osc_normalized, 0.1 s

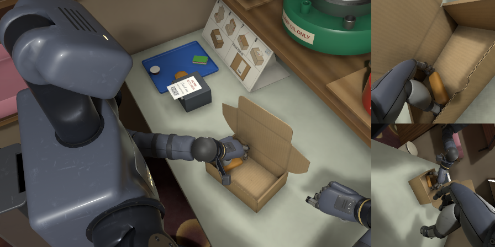R 523 -130 177, 24 36 -90, -66 74 12, 47, tips 15 5 124, 15 89 125, 6 44 74, -10 41 66, -22 39 60. L 401 180 24, -3 24 -97, -99 -10 0, 94, tips 15 8 124, 24 -101 126, 7 -101 126, -10 -40 66, -22 -39 60. Base. Camera 124 -419 1064, 15 61 -78, 93 -35 -10

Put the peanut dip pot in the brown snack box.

[0.000, 0.000, 0.000, 0.000, 0.000, 0.000, 0.04, 0.000, 0.000, 0.000, 0.000, 0.000, 0.000, 0.000, 0.000, 0.000, 0.000, 0.000, 0.000, 0.000, 0.000, 0.000, 0.000, 0.000, 0.119, 0.000, 0.000, 0.000, -0.50, 0.000, -0.013, -0.001, 0.002, 0.017, 0.001, 0.000, 0.018, 0.000, 0.000, 0.000, 0.000, 0.000, 0.000, 0.000, 0.000, 0.000, 0.000]
